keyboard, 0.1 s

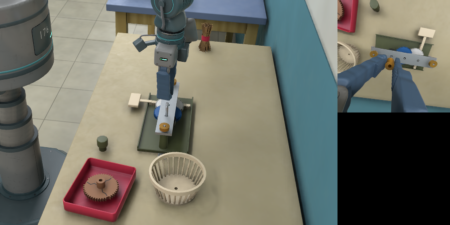R 27 632 929, -1 100 0, 22 0 98, 18. Camera 771, 3 60 80, 100 -5 0

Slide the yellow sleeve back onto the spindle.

> f1 s1 q1 x18
